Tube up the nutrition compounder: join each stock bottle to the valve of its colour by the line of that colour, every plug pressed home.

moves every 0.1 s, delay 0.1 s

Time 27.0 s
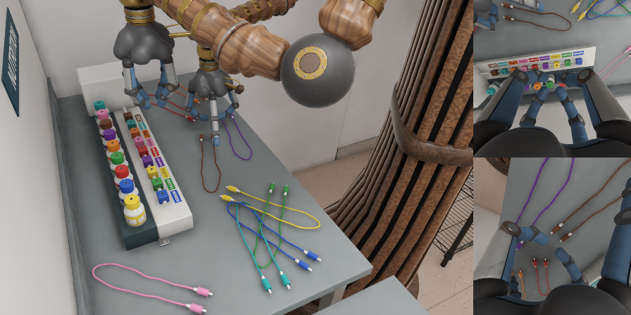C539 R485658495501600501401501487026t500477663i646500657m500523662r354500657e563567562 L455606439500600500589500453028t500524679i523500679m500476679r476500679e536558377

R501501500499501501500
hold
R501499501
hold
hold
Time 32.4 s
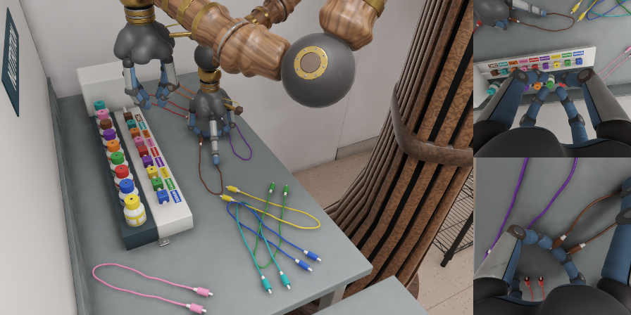C539 R484674495500600500401500486007t500487661i643500660m500513661r361500664e560566556 L455606440500600500589500453028t500524679i523500679m500476679r476500679e536558377

Rt500493502i503500498m500508503
Rt500493502m500508503r494500495
Rt500494502i501500499m500507502r496500496
Ri499500500m500506502r494500495
hold
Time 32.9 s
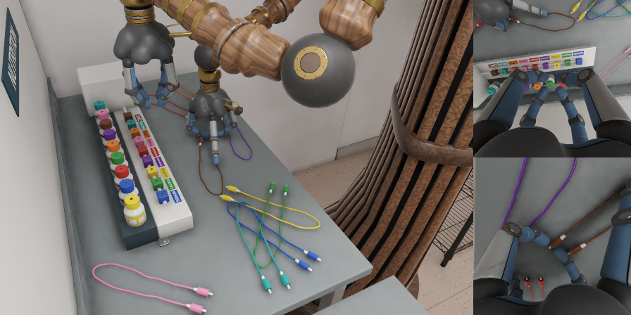C539 R484674495500600500401500486021t500480662i646500658m500520662r357500661e560566556 L455606439500600500589500453028t500524679i523500679m500476679r476500679e536558377

Ri501500499m500502501r497500497
Rt500504498i499500500m500493496r501500500
R502501500t500509494i496500503m500486491r504500503
R502501499t500514490i493500506m500479485r505500504
R502501498t500515489i491500507m500478483r507500505
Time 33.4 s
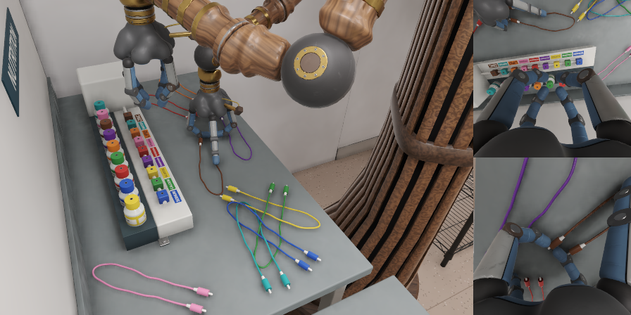C539 R484674494500600499401500486009t500484659i642500661m500513657r360500663e560566556 L455606440500600500589500453028t500524679i523500679m500476679r476500679e536558377

R502501498t500514490i490500508m500480484r508500506
R502502498i489500508m500479484r508500506
Rt500515489i490500508m500479482r507500505
Rm500478481
Rt500516488i491500507m500477481r507500505
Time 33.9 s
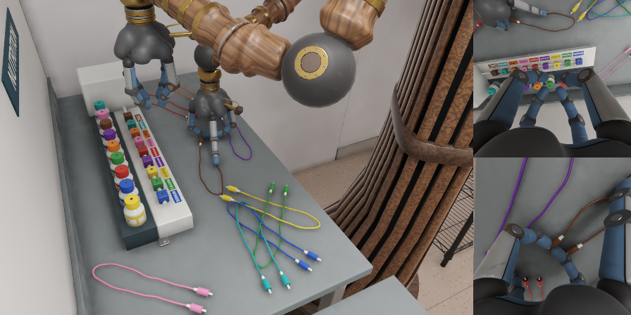C539 R484673493500600499401500486008t500485660i639500664m500513659r364500666e560566556 L455606440500600500589500453028t500524679i523500679m500476679r476500679e536558377

hold
hold
Rt500517486m500476478
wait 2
R501498502500500500500 L503501504503501500500
R499489503497500500500 L506504508507502501500
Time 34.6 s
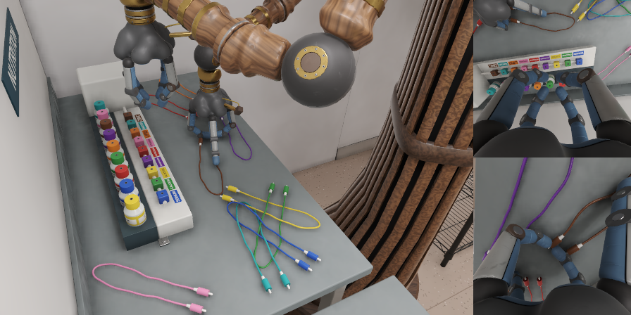C539 R484673493500600499401500486007t500486661i639499663m500513660r364499666e560566556 L455606440500600500589500453028t500524679i523500679m500476679r476500679e536558377

R492474507491501499500 L510508514512503502500
R483458512484503498500e505498524 L514510519518505503500
R474446518476504497500e503495529 L517512523522506505500
R468441523470504497500e500492528 L517515525523506505500
R465439525467504497500e495490525 L516516526524506504500
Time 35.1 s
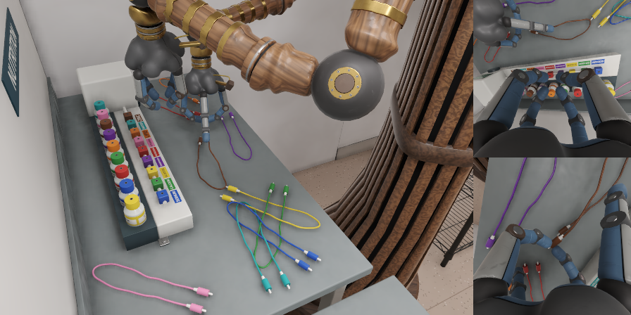C539 R477657497502597477401500490007t500486661i630499671m500513660r374499673e564567565 L460611448496596527585517449028t500524679i524500679m500476679r476500679e552566380

R465440523467505498500e489488520 L514516527523506504500e532510508
R468449516470504499500 L507517532519505504500e516503501
R473462509475503499500 L500517536515503503500e502503509
R483481498483503499500 L493515540509502501500
R491497490491502500500 L487512542504501501500e480505525
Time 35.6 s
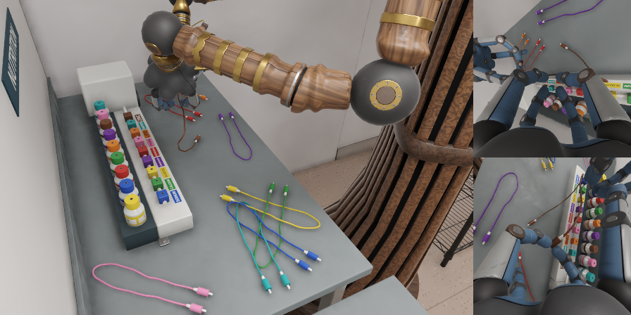C539 R460628504502571430400500497007t500486661i630499671m500513660r374500673e559561574 L464619466493579561578543453028t500524679i524500679m500476679r476500679e566572386

R498505488496501500500 L487505542e478504526
R500506490 L490497540
R502504493499500501500 L495491534
L499488524500500501500
L501489514
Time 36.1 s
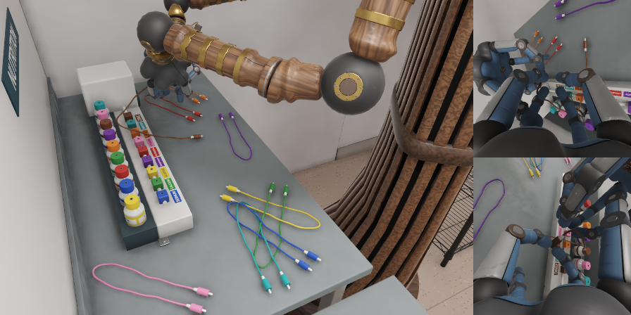C539 R457629499501564423400500499007t500486661i630499671m500513660r374500673e557561572 L457621488494577564577544454028t500524679i524500679m499476679r476500679e556573396

L501493507
R502500500m501475477 Lm501499500
hold
hold
hold
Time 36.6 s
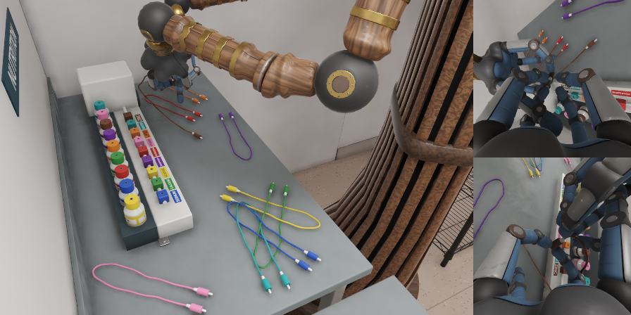C539 R457629499501564423400500499006t500487661i630499671m499513660r374500673e557561572 L457618491493577564577545454027t500524679i524500679m499477678r476500679e554573397

hold
Lm502498501
hold
R502500499
hold
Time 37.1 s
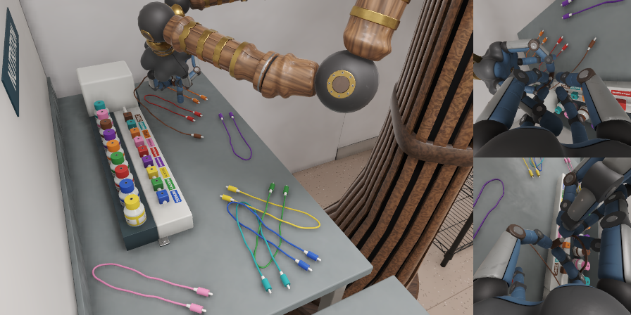C539 R457629499501564423400500499006t500487661i630499671m499513660r374500673e557561572 L457618491493577564577545454028t500524679i524500679m500477679r476500679e554573397

hold
hold
hold
hold
L502499501
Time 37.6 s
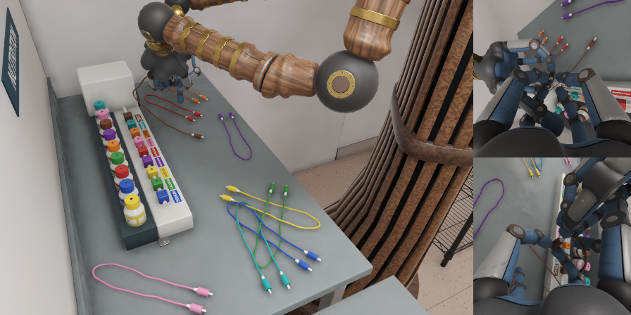C539 R457630499501564423400500499006t500487661i630499671m499513660r374500673e557561571 L457618491493577564577545454028t500524679i524500679m500477679r476500679e554573397

L502500503499500500500m500498501
L501502505498500499500t500497500i497500500m500502500r502500500
L501505506498500499500t500495500i495500500m500505500r504500500
R501499500 L501506507498501500500t500495500i495500500m500505500r505500500
L501505505t500495500i494500500m500505500r505500500
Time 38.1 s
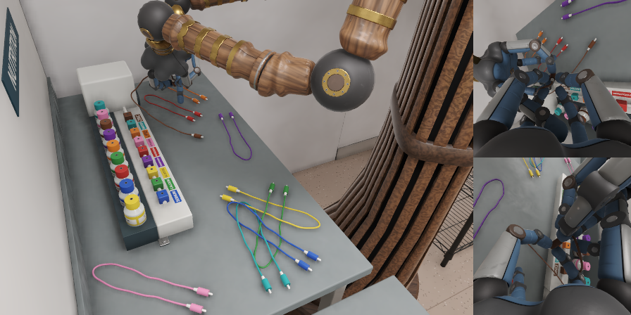C539 R457630499501564423400500499006t500487661i630499671m500513660r374500673e557561571 L457619493494578562577543453023t500521679i522500679m500478679r478500679e552572397

L502502503t500495500i494500500m500505500r505500500
L502501501t500495500i494500500m500505500r505500500
Lt500495500i494500500m500505500r505500500
Lt500495500i494500500m500506500r505500500
Lt500500499i494500500m500506500r505500500
